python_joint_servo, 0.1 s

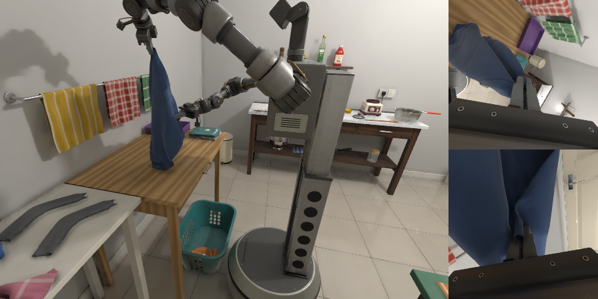R joints 72 36 -99 106 13 -9 71, 594 0 394, 49 87 -9, -87 49 0, 3. L joints 131 6 -126 51 -27 64 14, 675 13 695, 15 -62 -77, 18 -74 64, 3. Torso joints 794. Base. Camera 129 993 714, 18 -89 -42, -98 -21 2
right.servo_j([1.257, 0.631, -1.730, 1.857, 0.225, -0.162, 1.242])
right.gripper.move(0.003)
left.servo_j([2.287, 0.099, -2.205, 0.889, -0.474, 1.111, 0.243])
left.gripper.move(0.003)
torso.move(0.794)
base.move(0.000, 0.000, 0.000)

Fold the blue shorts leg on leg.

right.servo_j([1.254, 0.631, -1.730, 1.858, 0.227, -0.163, 1.239])
right.gripper.move(0.000)
left.servo_j([2.288, 0.100, -2.204, 0.889, -0.474, 1.112, 0.243])
left.gripper.move(0.000)
